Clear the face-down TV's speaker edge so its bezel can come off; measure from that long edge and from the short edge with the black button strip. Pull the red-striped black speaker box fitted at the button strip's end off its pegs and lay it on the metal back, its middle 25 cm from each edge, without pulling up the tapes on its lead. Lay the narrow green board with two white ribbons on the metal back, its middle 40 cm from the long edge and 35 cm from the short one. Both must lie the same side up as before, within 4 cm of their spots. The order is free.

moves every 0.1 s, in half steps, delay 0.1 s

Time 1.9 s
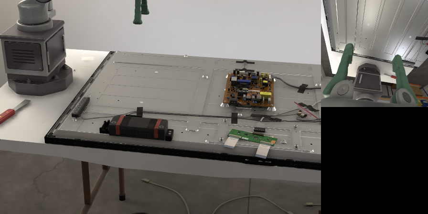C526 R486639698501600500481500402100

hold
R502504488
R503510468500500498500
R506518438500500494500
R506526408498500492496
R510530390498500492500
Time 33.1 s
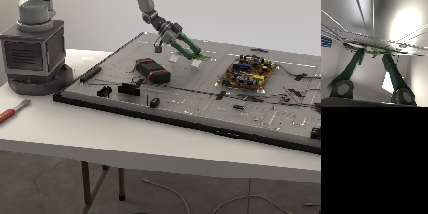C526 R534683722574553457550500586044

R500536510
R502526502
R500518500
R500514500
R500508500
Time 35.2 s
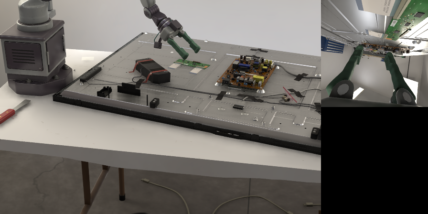C526 R530677710563558447568493573057

R432496393524568501500
R422498399526570501500
R416500409528574499500
R411504420530578497497
R409506434530580495500
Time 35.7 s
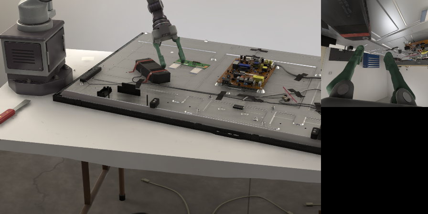C526 R508676680518575436598481506051

R410508448530578493500
R416508461530578491500
R425508471528580489495
R435508481525580487500
R443508486525580485497
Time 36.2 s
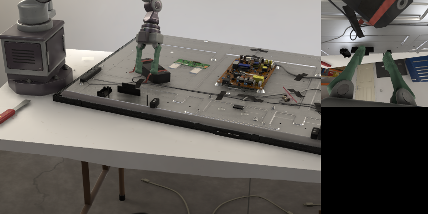C526 R486678667485590459572482433046

R455504488523580483500
R463502487519580481497
R473502487517580481500
R479502485515580483497
R485502483511572486500
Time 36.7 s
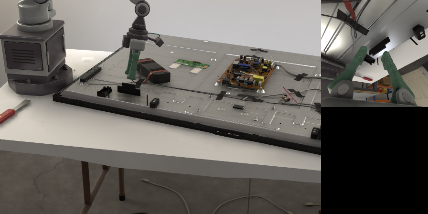C526 R476679663483598492502492400037

R491500482510560488500
R495500486506542490500
R496504492502524494500
R498514496502510498500
R500526500
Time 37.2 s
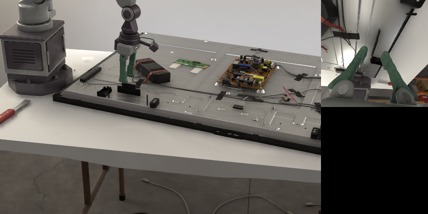C526 R474680660492600504460500408037

R500538500500500500500
R500544500
R500540500
R500530500
R500516500
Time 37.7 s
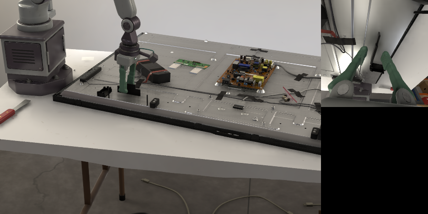C526 R473690660492600504460500409037

hold
hold
R500500500500500500463
hold
hold
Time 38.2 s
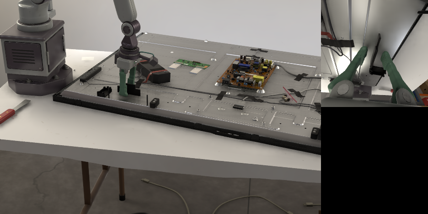C526 R473691660492600504460500409028

hold
hold
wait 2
R500498494
hold
R500496490
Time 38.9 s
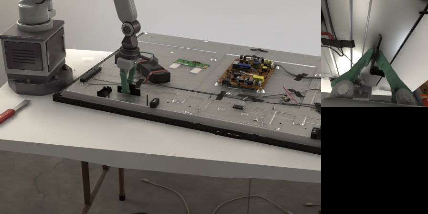C526 R474691660492600504460501408003

R499494486
R501494480498498500500
R503494472
R503494464
R504494462498498498500
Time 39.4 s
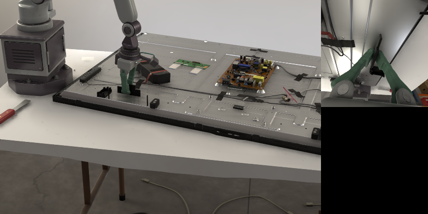C526 R474691658491599505461501408003

R505494466498498498500
R504494462
R506494460496498498500
R506494460
R504494460498498498500
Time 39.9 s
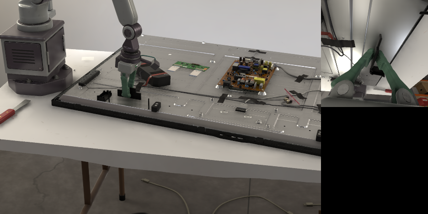C526 R474691652491599505463501407003

R504494460498498498500
R506494460496498498500
R506494458496496498500
R506494458
R504494460
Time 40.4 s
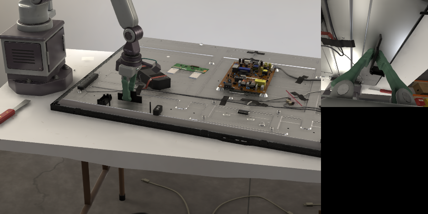C526 R475691645490599505466501406003

R506494460496498496500
R506494458
R508494458496498496500
R508494458496498496500
R508494456496498496500
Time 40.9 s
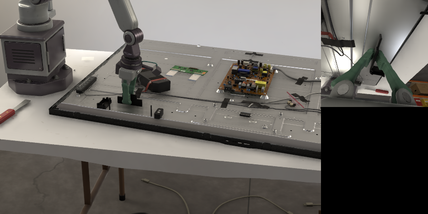C526 R476691638490599505468502405003

R506494456496498496500
R508494458496498496500
R508494456494498496500
R510494456494498496500
R510494456496496496500
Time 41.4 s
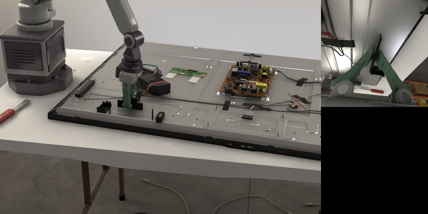C526 R476691632490599505470502405003

R510494456
R512494453494498496500
R512492455494498496500
R512492455494498496500
R512492453494498496500
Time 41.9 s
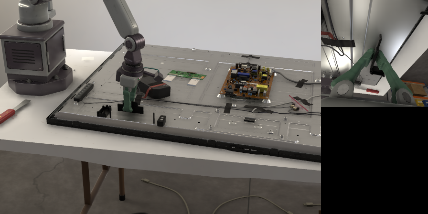C526 R476691626489599505472502404003

R512492453494498494500
R512492453494496494500
R512492455
R512492455494498496500
R512492455494498496500
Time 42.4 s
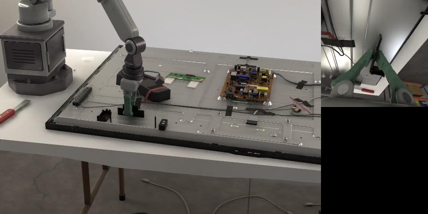C526 R477691619489599505475502403003

R512492453494498494500
R512492453494498494500
R512492453494498496500
R512492455494498496500
R514492457494498494500
